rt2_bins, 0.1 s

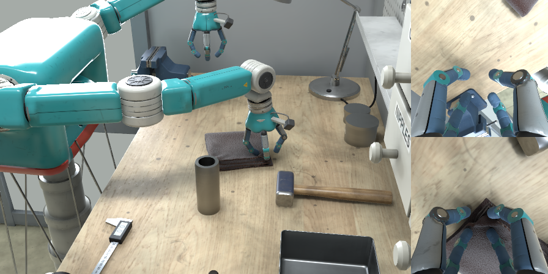R 617 -36 34, 12 6 -99, -98 -13 -13, 37, tips 0 -26 123, 24 0 123, 0 24 123, -24 0 123. L 430 210 202, 0 0 -100, 15 -99 0, 40, tips 0 27 123, 27 0 123, 0 -27 123, -27 0 123. Camera 662 -1116 696, -16 85 -50, 99 16 -4

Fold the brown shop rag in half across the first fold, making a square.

0 128 128 129 128 128 128 173 128 128 128 126 128 128 128 127 128 128 128 128 128 128 128 128 128 128 174 128 128 128 128 128 128 128 128 128 128 128 128
